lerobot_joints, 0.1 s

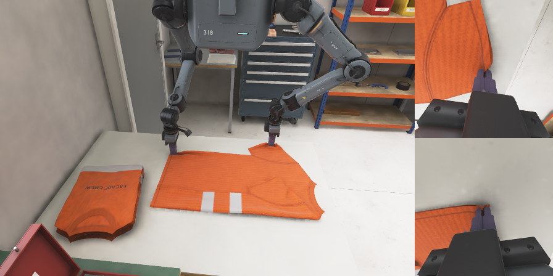R joints -42 -9 4 108 8 -65 71, 147 -243 21, 0 1 -100, -100 -4 0, 4. L joints 11 57 -108 112 8 -54 6, 17 245 30, 0 0 -100, -100 -4 0, 3. Torso joints 616. Base. Camera 1178 82 869, -80 -12 -58, -14 99 0
{"right_j1.pos": -42.5, "right_j2.pos": -9.1, "right_j3.pos": 4.1, "right_j4.pos": 108.1, "right_j5.pos": 8.4, "right_j6.pos": -64.7, "right_j7.pos": 71.0, "right_grip.pos": 5, "left_j1.pos": 11.1, "left_j2.pos": 57.3, "left_j3.pos": -108.2, "left_j4.pos": 112.5, "left_j5.pos": 7.6, "left_j6.pos": -54.4, "left_j7.pos": 5.6, "left_grip.pos": 4, "t1.pos": 616.1, "forward.pos": 0.0, "left.pos": 0.0, "turn_left.pos": 0.0}

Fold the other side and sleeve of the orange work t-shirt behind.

{"right_j1.pos": -42.7, "right_j2.pos": -9.0, "right_j3.pos": 3.9, "right_j4.pos": 109.1, "right_j5.pos": 8.7, "right_j6.pos": -65.5, "right_j7.pos": 70.9, "right_grip.pos": 4, "left_j1.pos": 11.3, "left_j2.pos": 58.9, "left_j3.pos": -108.2, "left_j4.pos": 115.4, "left_j5.pos": 7.9, "left_j6.pos": -55.8, "left_j7.pos": 4.9, "left_grip.pos": 0, "t1.pos": 616.3, "forward.pos": 0.1, "left.pos": -0.1, "turn_left.pos": 0.0}
